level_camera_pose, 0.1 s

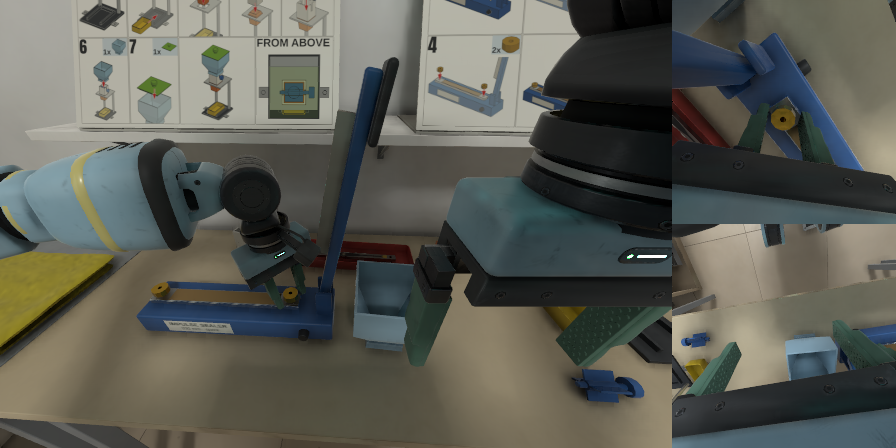R 120 164 90, 0 100 0, -100 0 0, 110. L -83 324 270, 13 99 0, -78 10 -62, 36. Base. Camera 1151, 0 54 84, 100 0 0
R530541273500600500400500500110 L479581318513599500422510438036 B500500500

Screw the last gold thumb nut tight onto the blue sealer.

R530541272 L479581318513599500423510438036
